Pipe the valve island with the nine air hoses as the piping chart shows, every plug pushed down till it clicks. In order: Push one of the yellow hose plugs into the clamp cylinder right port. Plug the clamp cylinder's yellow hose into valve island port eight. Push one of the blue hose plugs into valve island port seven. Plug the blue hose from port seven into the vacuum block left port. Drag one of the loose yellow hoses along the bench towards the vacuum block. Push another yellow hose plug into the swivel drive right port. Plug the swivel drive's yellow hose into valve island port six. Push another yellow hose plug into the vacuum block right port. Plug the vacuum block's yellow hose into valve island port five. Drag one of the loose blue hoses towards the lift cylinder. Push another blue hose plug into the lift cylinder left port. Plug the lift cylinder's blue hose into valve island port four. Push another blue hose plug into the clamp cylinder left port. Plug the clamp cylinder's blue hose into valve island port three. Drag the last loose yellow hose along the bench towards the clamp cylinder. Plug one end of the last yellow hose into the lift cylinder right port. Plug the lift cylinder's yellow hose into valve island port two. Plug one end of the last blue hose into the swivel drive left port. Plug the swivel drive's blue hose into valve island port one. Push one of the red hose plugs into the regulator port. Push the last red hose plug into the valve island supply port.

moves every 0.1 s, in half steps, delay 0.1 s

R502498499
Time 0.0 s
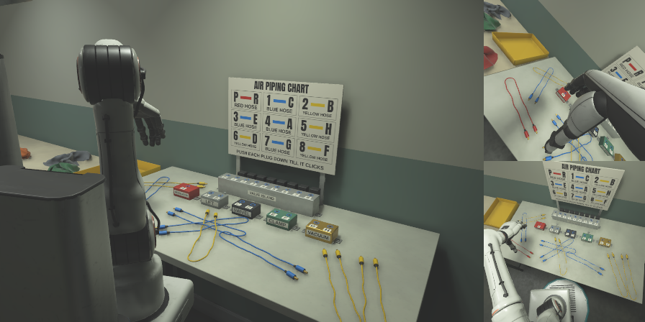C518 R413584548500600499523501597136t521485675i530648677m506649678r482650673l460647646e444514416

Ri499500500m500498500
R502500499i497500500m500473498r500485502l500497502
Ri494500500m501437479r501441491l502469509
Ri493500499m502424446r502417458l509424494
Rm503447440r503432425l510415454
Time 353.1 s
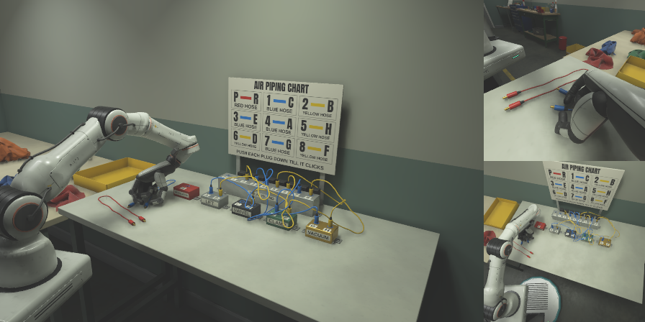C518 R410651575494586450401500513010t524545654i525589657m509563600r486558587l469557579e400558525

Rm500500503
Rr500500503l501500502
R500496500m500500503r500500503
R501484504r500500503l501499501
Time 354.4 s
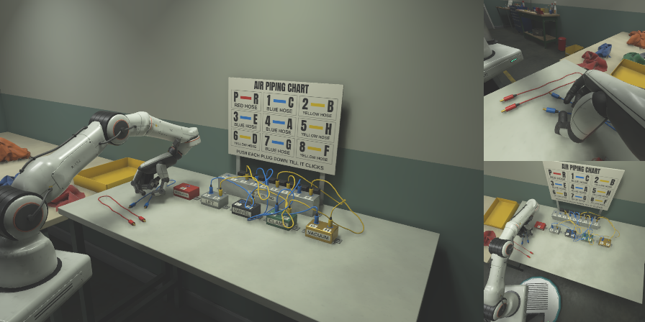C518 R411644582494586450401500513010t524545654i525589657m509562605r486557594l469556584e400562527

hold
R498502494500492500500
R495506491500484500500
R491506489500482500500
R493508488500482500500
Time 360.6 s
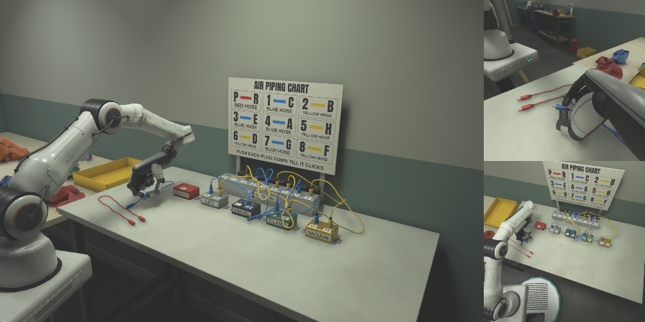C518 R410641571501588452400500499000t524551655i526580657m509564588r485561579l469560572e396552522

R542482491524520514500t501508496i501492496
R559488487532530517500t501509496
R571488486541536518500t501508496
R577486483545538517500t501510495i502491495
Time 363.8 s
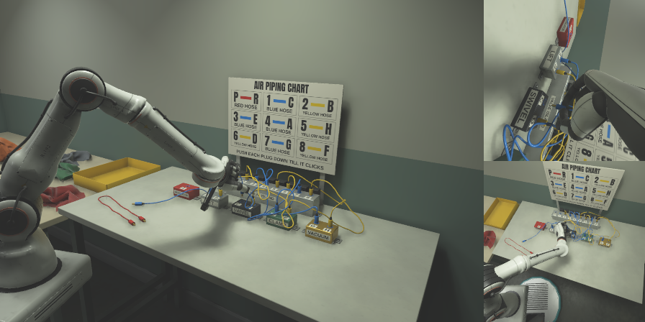C518 R506628567574549546448500585000t525552655i527579656m509564588r485561579l469560572e404527477

hold
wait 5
R497498500
R496498501
hold
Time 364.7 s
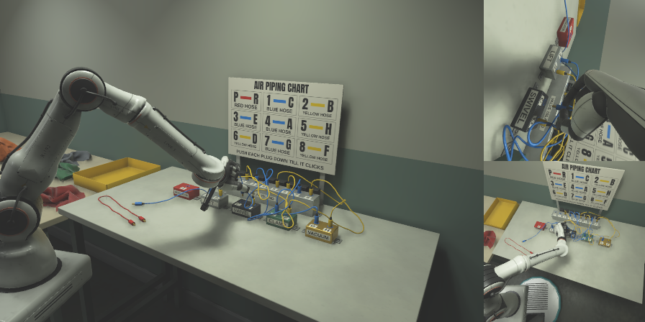C518 R505628567574549546448500585000t524551655i526579657m509564588r486562579l469560572e404527477

hold
R499508498507500505500
R499518498512500508500
R500522497508500506500t502509496i502491496
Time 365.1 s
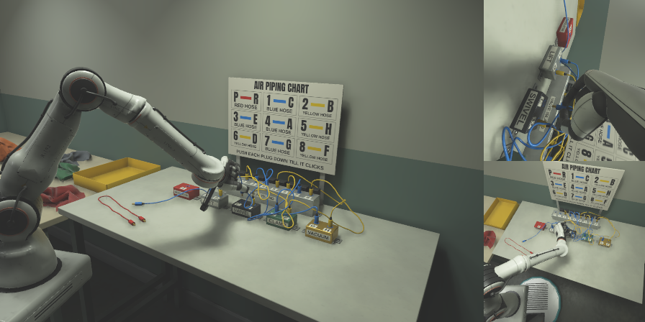C518 R505629567574549546448497585000t524551655i526579657m509564588r486562579l469560572e405527478

R499518498t501508496i501492496
R497516500
R497514500
R499514498
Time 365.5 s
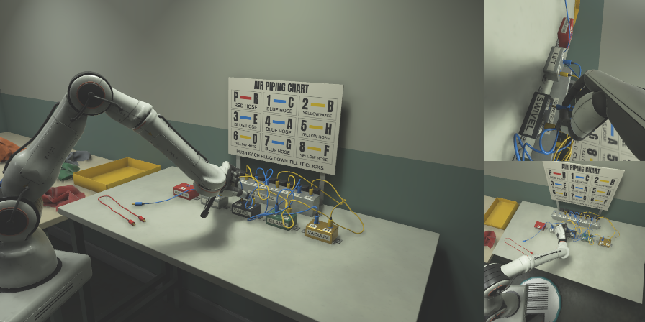C518 R505633567572550548448493585000t524551655i526579657m509564588r486562579l469560572e408530478

R499510498
R499506498
Rt502510495i502491495
Rt502512495i502489494
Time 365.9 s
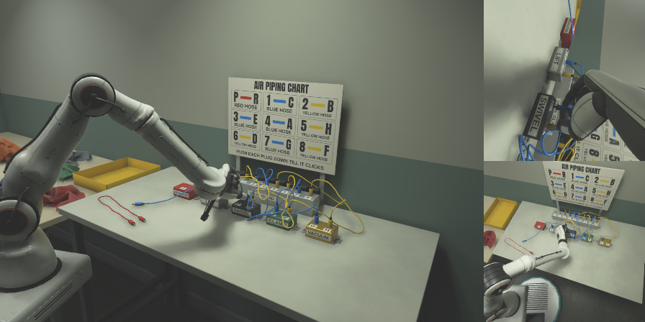C518 R505636567572550548448493585000t524551655i526579657m509564588r486562579l469560572e409531479

Rt502513494i502488494
Rt503515493i503486493
Rt503517492i503485492
Ri503484491
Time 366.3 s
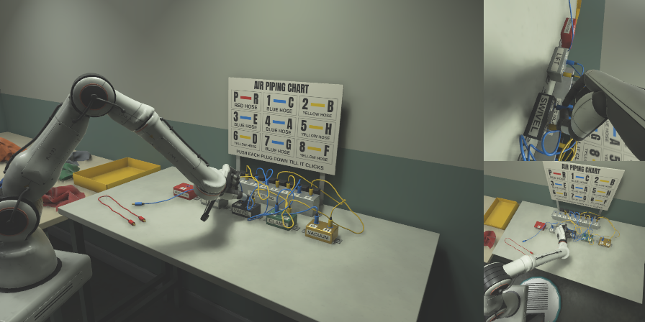C518 R505636567572550548448493585000t524552655i526579657m509564588r486562579l469560572e409531479

hold
R497500500
hold
hold
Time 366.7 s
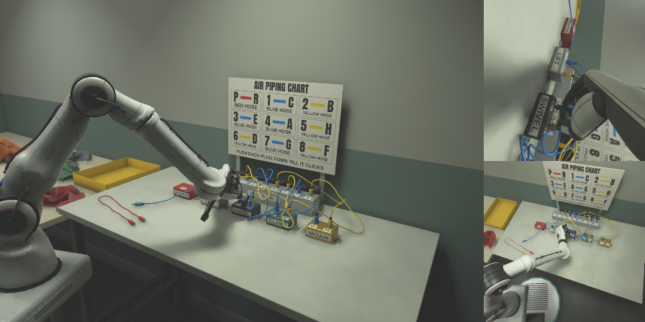C518 R505636567572550548448493585000t524552655i526579656m509564588r486562579l469560572e409531479

R497506500
R498510501
R498516501
R497518500
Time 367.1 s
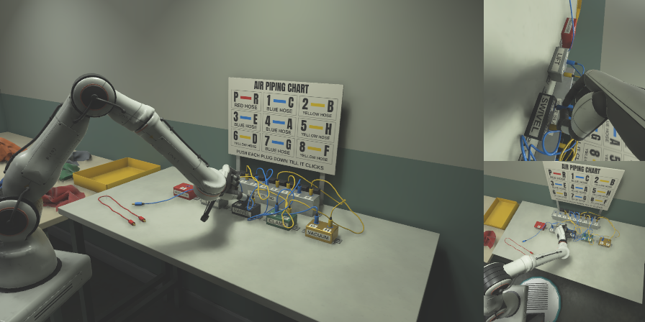C518 R505636567573549548448493585000t523552655i526579656m509564588r486562579l469560572e410531479

R496516498
R496514498
R495512497
R495512497
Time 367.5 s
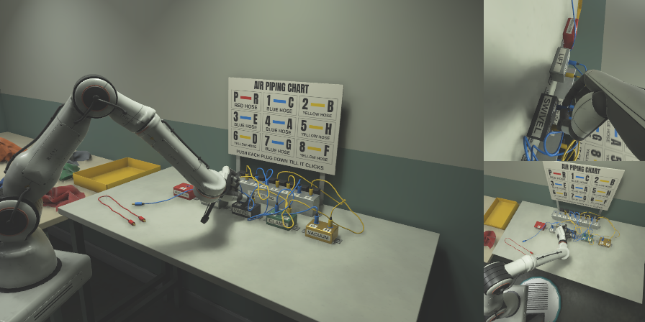C518 R505637567573549548448493585000t523552655i526579656m509564588r486562579l469560572e410531479

R493514495
R493514495
R493516495
R495516497
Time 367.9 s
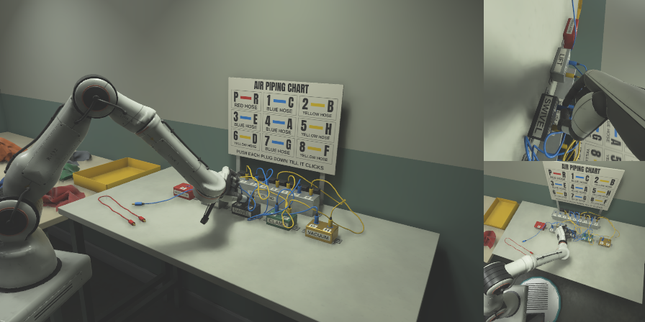C518 R505638567573549548448493585000t522552655i526579657m509564588r486562579l469560572e410532479

hold
hold
R496508498t505515493i503486492m500499502r500499501l501499502
R497500500t504506496i501495496m500498507r500497506l500500504
Rt503496500i499506499m500498512r500497511l501497509
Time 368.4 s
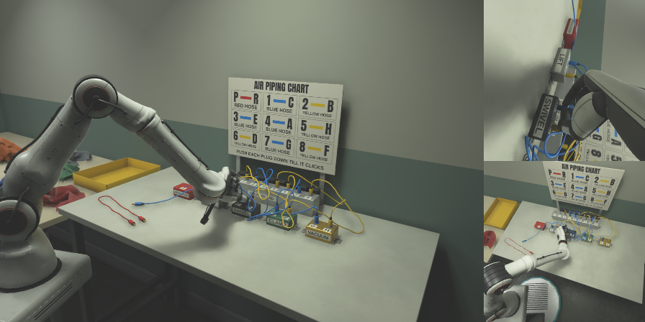C518 R505638567572549548448493585000t521552655i526579657m509564589r486561579l469560572e410532479

R496500498t502492501i498509500m499501510r500497511l501497507
R496498498t502492501i499510501m499500508l501498504
R496494498i499505500m500499505r500499504l500500502
R489490493t500499500i500501500m500499504l500500502
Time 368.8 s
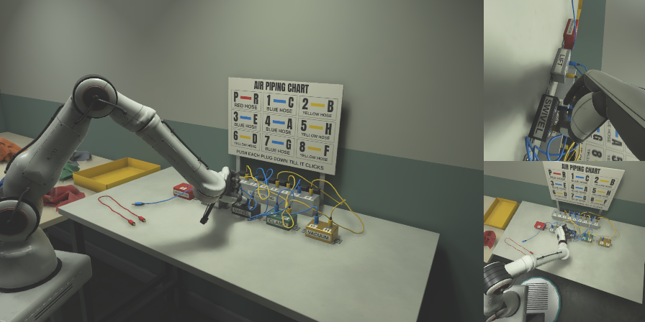C518 R505638567572550548448493585010t525545655i525589657m509562603r486557592l469557581e410531479

R481482487r500500502l500500502
R476470483l501500502
R472462482
R476458483l501499501
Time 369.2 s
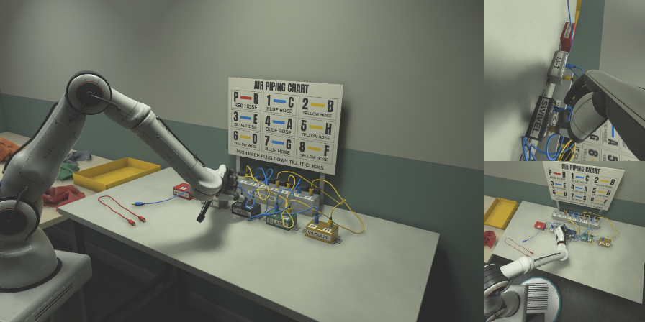C518 R501635564572549548448493585010t524544655i525589657m509562605r486557594l469557583e406528477

R480460485l500499501
R488476492
hold
hold
